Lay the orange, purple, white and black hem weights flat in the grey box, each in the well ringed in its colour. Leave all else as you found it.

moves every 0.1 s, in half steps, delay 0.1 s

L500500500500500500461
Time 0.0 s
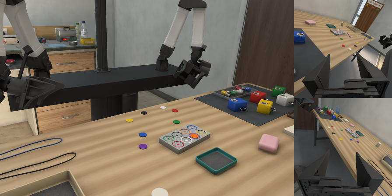C521 R427565436596529493501474403075 L555564502473515405411457518075

L495500495501506494500
L488500489502514484500
L477502476505530464500
L462504462508546444500
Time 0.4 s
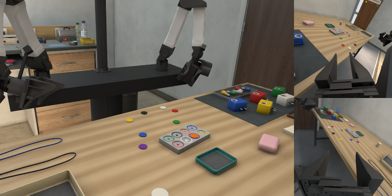C521 R427565436596529493501474403075 L553564501469518407410463523036

L450506451507558432500
L443510447504564427500
L441512446499566428500
L444512445497568429500
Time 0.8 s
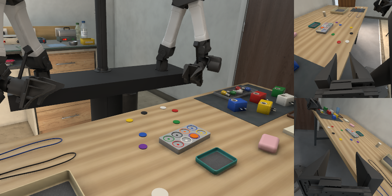C521 R427565436596529493501474403075 L544566491449539423417502556036

L442514442493570430500
L442516442489572429500
L442518444484572430500
L443520447484570432500
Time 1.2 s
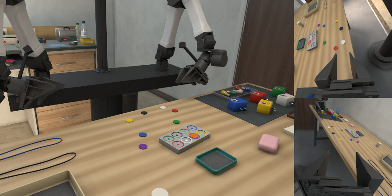C521 R427565436596529493501474403075 L534568480443560444459537583036

L443522449482572434500
L443522449479572435500
L444524451477574436500
L444526453476574438500
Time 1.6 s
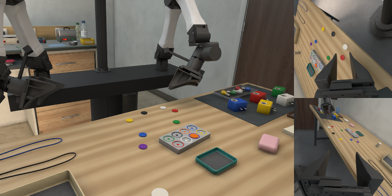C521 R427565436596529493501474403075 L524572469451577459518555581036

L445526455476572440500
L445526457475572442500
L444528459473572442500
L446528460473572442500
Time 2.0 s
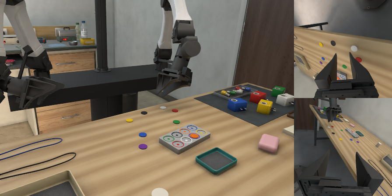C521 R427565436596529493500474403075 L513576458466586462571550550036

L451528463470568445500
L453528464468566447500
L459526465469560451500
L467522469471550458500
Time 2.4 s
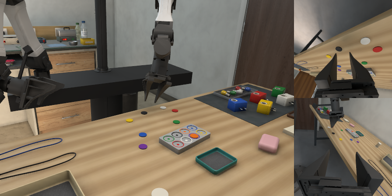C521 R427565436596529493500474403075 L504581451479588456597525504036

L477516476479540468500
L483510485485526478500
L492506492491516487500
L497504497
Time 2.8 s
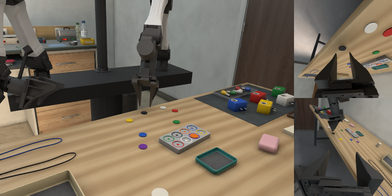C521 R427565436596529493500474403075 L500584447485585449598505479036

hold
hold
L500508498
L501514496500500502500
L501518494497498503500
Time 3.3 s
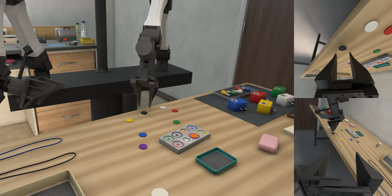C521 R427565436596529493501474403075 L499585447485584448597503477036

L498518493
L498518493497498503500
L500516494
L499514498
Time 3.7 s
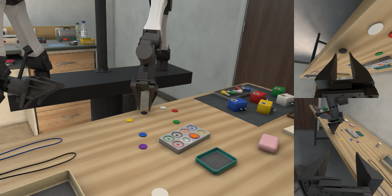C521 R427565436596529493501474403075 L499588446484583447597505478036

L499510498
hold
L500506500500500500486
hold
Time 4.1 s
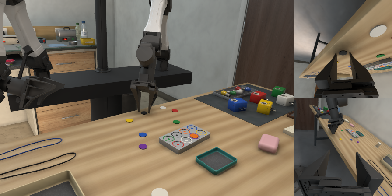C521 R427565436596529493501474403075 L499589445484583447597505478036

hold
hold
L502506500500500500497
hold
hold
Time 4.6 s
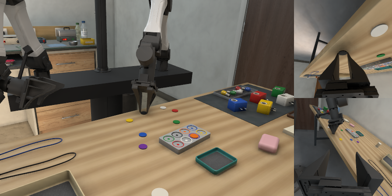C521 R427565436596529493501474403075 L499589445483582446597505478024

hold
L505494497502498500500
L509482488500496500500
L518468467498494500500
L529460450498492500500
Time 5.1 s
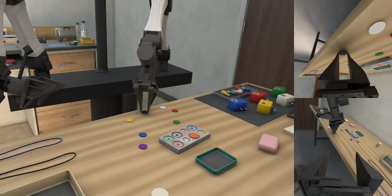C521 R427565436596529493500474403075 L500587444484583446598505480024

L539462434496490501500
L546472425496490501500
L548482423496490499500
L548486421496490499500
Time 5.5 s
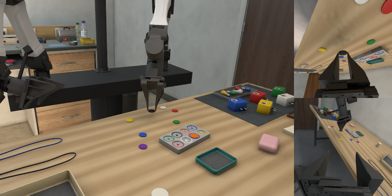C521 R427565436596529493501474403075 L507581431487581442599505486024

L549492419496490501500
L549496418496490501500
L546500423498490500500
L540504432498490500500
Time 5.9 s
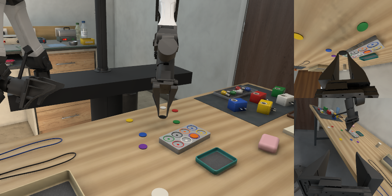C521 R427565436596529493501474403075 L516579415491579439600505492024

L536508439498492500500
L532510446498492500500
L525510459
L519510472500496500500
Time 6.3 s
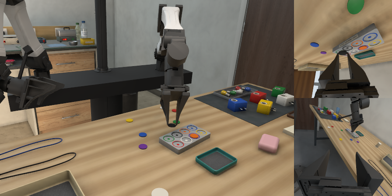C521 R427565436596529493500474403075 L522580404495578437600505497024

L512508484
L506506493500498500500
hold
hold
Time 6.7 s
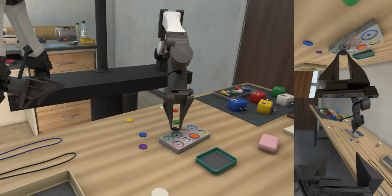C521 R427565436596529493501474403075 L524581401496577437600505499024

L502506500
L504510499
L507514498
L509514496
L507514496498498500500
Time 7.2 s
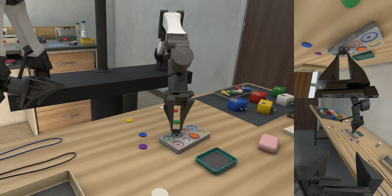C521 R427565436596529493500474403075 L525583401496578437600505499024

L505512497
L504512499
hold
hold
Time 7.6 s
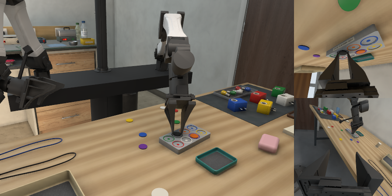C521 R427565436596529493501474403075 L526585400496577437600505500024

hold
L502504500502500500507
hold
hold
hold
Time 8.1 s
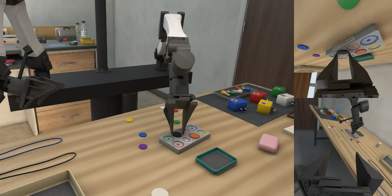C521 R427565436596529493501474403075 L526585400496577437600505500031

L499502504
L500492510
L499482522500500498505
L495474538500502500500
L495472552
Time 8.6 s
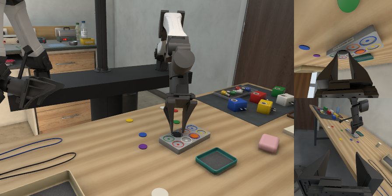C521 R427565436596529493500474403075 L525583403496578437600504500036

L490474565498502500500
L492480574498502500500
L488484588
L486492598498502500500
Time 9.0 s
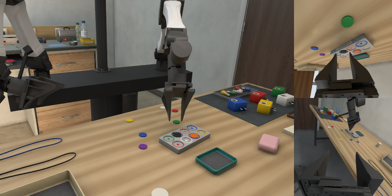C521 R427565436596529493501474403075 L524579413495577437600505498036

L486498606498504500500
L487504608
L486510608498502500500
L485516603498502500500
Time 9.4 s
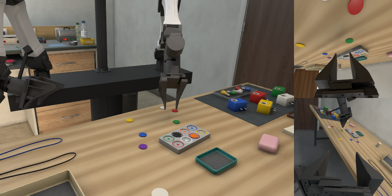C521 R427565436596529493501474403075 L522578433494577436600505497036

L485524601498504501500
L489528594
L492524572498502500500
L495518546
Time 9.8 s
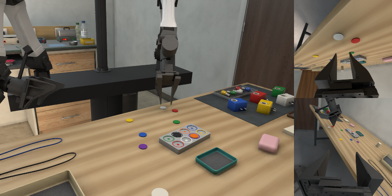C521 R427565436596529493500474403075 L519582452493576436600505495036

L497510522
hold
hold
hold
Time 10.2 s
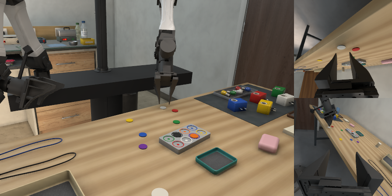C521 R427565436596529493501474403075 L519585458493576435600504494036

L498508501
L495516503
L495520503
L498518501
L498516501
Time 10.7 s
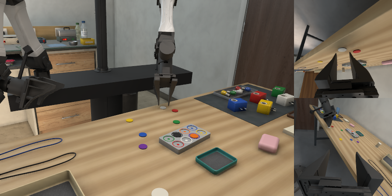C521 R427565436596529493501474403075 L518587458493576435600504494036

L500512500
hold
hold
L500504500500500500486
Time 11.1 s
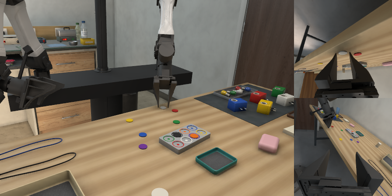C521 R427565436596529493501474403075 L518589459493576435600504494036

hold
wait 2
L500504502
L500504502500500500497
hold
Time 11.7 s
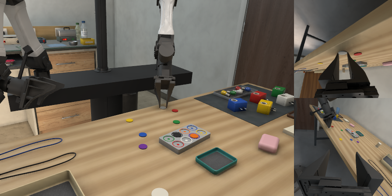C521 R427565436596529493501474403075 L518589458493575435600505494024

hold
L501494496
L504482484
L507470456500498500500
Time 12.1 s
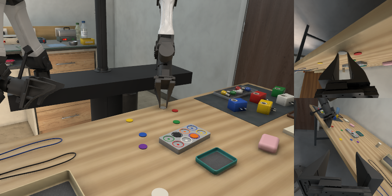C521 R427565436596529493501474403075 L518588457493575435600505494024

L514462429496496499500
L516464409
L520472404496496499500
L523480401496496499500
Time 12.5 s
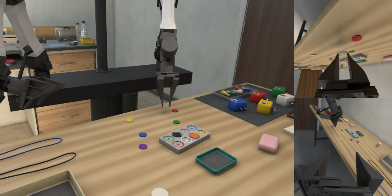C521 R427565436596529493501474403075 L520582444494574433600504496024

L523486399496496501500
L523492399498496501500
L523498399498496500500
L526502397498496500500
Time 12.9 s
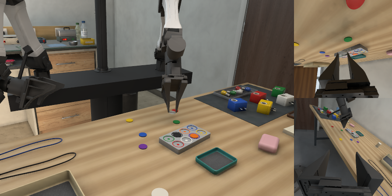C521 R427565436596529493501474403075 L525579425496572431600504499024

L525504399496496499500
L521506406
L518506418498498500500
L516508428498498500500
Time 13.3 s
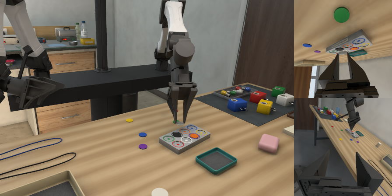C521 R427565436596529493501474403075 L529580404498570429600504501024

L513510439498498500500
L512512451
L511510466500498500500
L506508483
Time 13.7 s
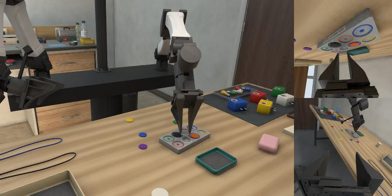C521 R427565436596529493501474403075 L531581395499569428600504502024

hold
hold
hold
L502510500
L502516500
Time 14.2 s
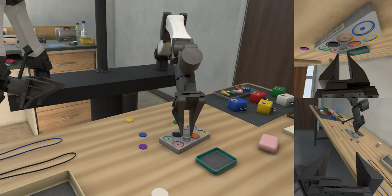C521 R427565436596529493500474403075 L531581393499569428600504503024

L502516499
L502514499
L502512500
L502508500
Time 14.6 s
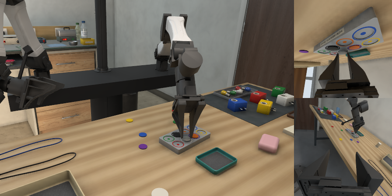C521 R427565436596529493501474403075 L532584393499569428600504503024

hold
L501506502
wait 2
L501500502
L501496502
L503494503
L503494503
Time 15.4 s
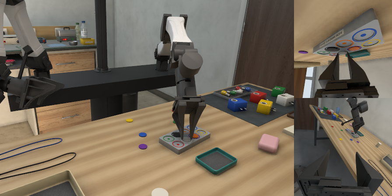C521 R427565436596529493501474403075 L532584393499569428600504503024

L502498500
L500504500
L500506500
L500506500
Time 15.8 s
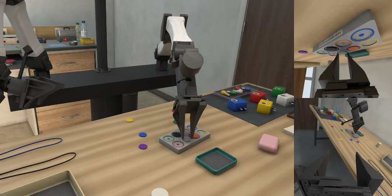C521 R427565436596529493501474403075 L532584394500569428600504503024

L500504500
hold
hold
L500500502
L500494502
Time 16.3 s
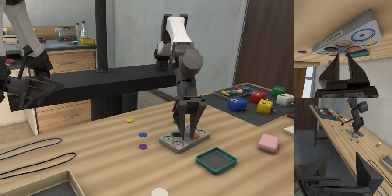C521 R427565436596529493501474403075 L532584393500569427600504503024

L497492503
L495494503
L497500503
L498506501
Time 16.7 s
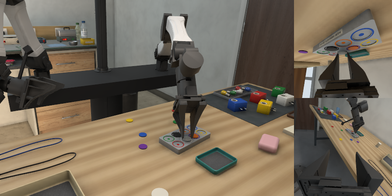C521 R427565436596529493501474403075 L532583394499569428600504503024

L500510500
L500506498
L498506500
hold
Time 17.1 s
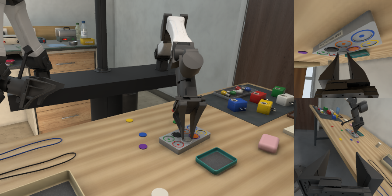C521 R427565436596529493501474403075 L532584393499569427600504503024

hold
L500498502
L500494502
L498492501
hold
L498498500
L498504500
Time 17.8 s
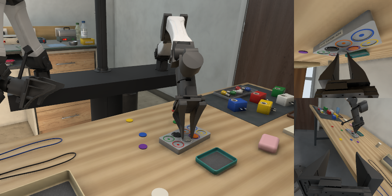C521 R427565436596529493501474403075 L531584394499569428600504503024

L498506500
L500506500
L500504500
hold
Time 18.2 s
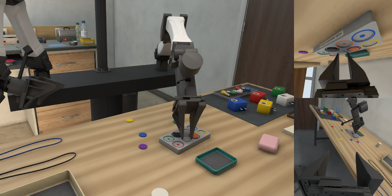C521 R427565436596529493501474403075 L531584393499569428600504503024

hold
L499504504502500500507
hold
L499506504
hold
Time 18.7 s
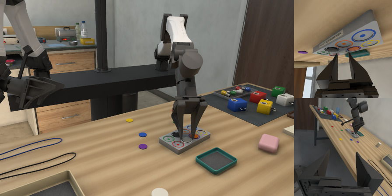C521 R427565436596529493501474403075 L531584393499569427600504502031

L499500504
L501492504504498501500
L504480509506498500500
L513464514508496500500
L523468522510496500500
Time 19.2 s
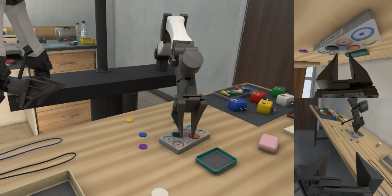C521 R427565436596529493501474403075 L532583394500570428600504504031

L533486527510496502500
L533504525510496502500
L521512516506496501500
L511510507
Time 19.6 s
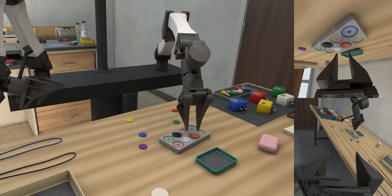C521 R427565436596529493500474403075 L537580398501574433600504506031

L505508503502498500500
hold
hold
hold
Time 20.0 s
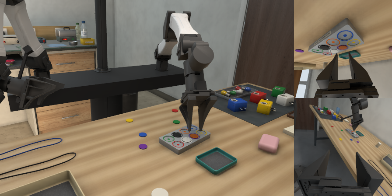C521 R427565436596529493501474403075 L538581399502575434600505508031

L502510500
L501518502
L501522502500502500500
L503522503
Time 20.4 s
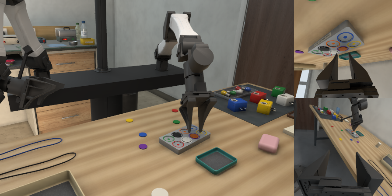C521 R427565436596529493501474403075 L539583399502575434600505508031

L502514500
L500510498
hold
hold
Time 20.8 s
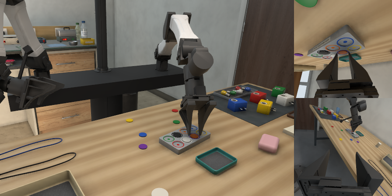C521 R427565436596529493501474403075 L539585399501575434600505507031

hold
L503506503
L507506506502500500495
L506508508
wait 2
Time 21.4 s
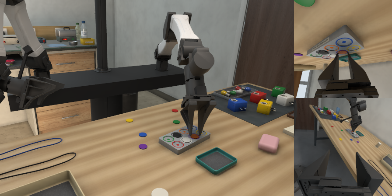C521 R427565436596529493500474403075 L539585399501575433600505507026

hold
L504510507503500495500
L506510508504500491500
L506512510505500487500
L506514510505498487500
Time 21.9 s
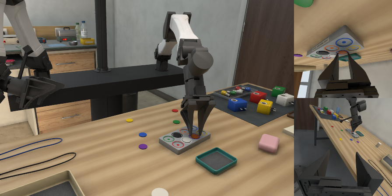C521 R427565436596529493501474403075 L539585399503574433600502506026

hold
hold
hold
L503512513507500498497
hold
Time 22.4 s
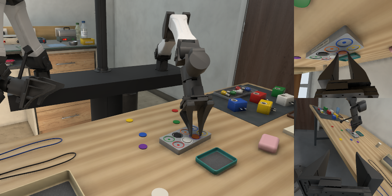C521 R427565436596529493501474403075 L540585399506574433600498507026

hold
hold
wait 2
L505512514505498505500
L503512513505500512500
